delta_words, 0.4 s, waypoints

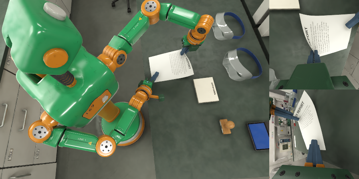R 12 744 363, 39 49 78, -22 87 -43, 0. L 151 711 459, -16 98 15, -98 -15 -12, 2. Camera 1610, -12 93 36, 99 13 0

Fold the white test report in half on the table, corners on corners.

R left 2 down 6 near 2 tipnear 1 tipleft 1 open 1 L left 50 up 30 near 10 tipnear 6 tipright 3 close 1
